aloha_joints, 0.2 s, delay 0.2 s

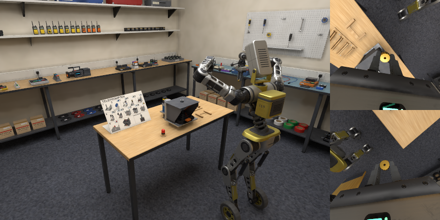R joints 133 44 -105 101 -57 100 -13, 391 -188 387, 0 0 -100, 94 -35 0, 26. L joints 132 45 -104 102 -58 100 106, 388 191 386, 0 0 -100, -76 65 0, 25. Torso joints 433. Base. Camera -885 1318 874, 80 -45 -39, -49 -87 -1
[2.308, 0.779, -1.812, 1.784, -1.004, 1.745, 1.852, 0.23, 2.317, 0.763, -1.831, 1.767, -0.997, 1.738, -0.234, 0.24, 0.433, 0.000, 0.000, 0.000]

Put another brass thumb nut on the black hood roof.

[2.304, 0.773, -1.813, 1.777, -1.005, 1.744, 1.851, 0.00, 2.316, 0.765, -1.831, 1.767, -0.997, 1.738, -0.235, 0.00, 0.433, -0.001, 0.000, 0.032]
